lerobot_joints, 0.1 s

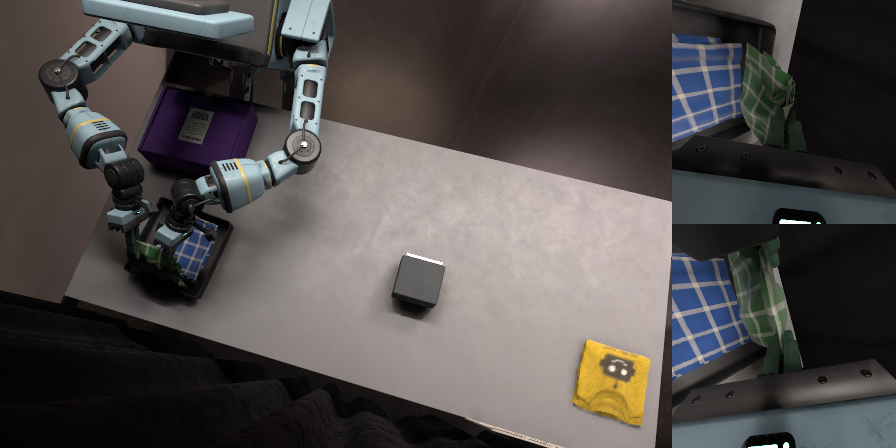R joints 137 17 -102 75 -117 58 -18, 745 -61 947, 73 9 -68, 68 -6 73, 3. L joints 119 16 -74 70 56 -61 -45, 757 35 947, 68 -29 -67, 69 -6 72, 3. Torso joints 306. Base. Camera 906 586 2142, -28 -11 -95, -25 97 -4
{"right_j1.pos": 136.6, "right_j2.pos": 16.6, "right_j3.pos": -102.5, "right_j4.pos": 75.3, "right_j5.pos": -117.1, "right_j6.pos": 57.9, "right_j7.pos": -17.8, "right_grip.pos": 3, "left_j1.pos": 119.2, "left_j2.pos": 15.9, "left_j3.pos": -73.5, "left_j4.pos": 70.0, "left_j5.pos": 56.1, "left_j6.pos": -61.3, "left_j7.pos": -44.7, "left_grip.pos": 3, "t1.pos": 306.0, "forward.pos": 0.0, "left.pos": 0.0, "turn_left.pos": 0.0}

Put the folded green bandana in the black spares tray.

{"right_j1.pos": 136.2, "right_j2.pos": 17.8, "right_j3.pos": -102.6, "right_j4.pos": 78.6, "right_j5.pos": -118.0, "right_j6.pos": 58.5, "right_j7.pos": -15.3, "right_grip.pos": 2, "left_j1.pos": 118.2, "left_j2.pos": 17.3, "left_j3.pos": -73.7, "left_j4.pos": 73.2, "left_j5.pos": 55.7, "left_j6.pos": -62.4, "left_j7.pos": -42.9, "left_grip.pos": 0, "t1.pos": 306.0, "forward.pos": -0.1, "left.pos": 0.2, "turn_left.pos": 0.0}
